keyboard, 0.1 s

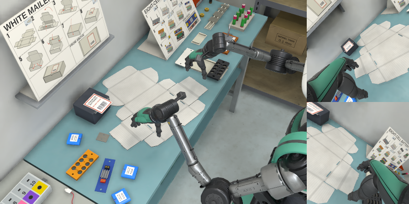R 181 1079 1123, 8 99 -7, -70 11 71, 79, tips 15 2 126, 21 94 126, 4 98 125, -12 99 122, -28 99 105. L -22 1087 822, 4 100 -3, 74 -5 -67, 79, tips 15 -2 126, 21 -94 126, 4 -98 125, -12 -99 122, -28 -99 105. Base. Camera 2062, -1 75 66, 100 1 0

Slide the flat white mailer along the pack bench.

R> a4 f2 w4 e1 z8 L> a18 f1 w12 e1 z8
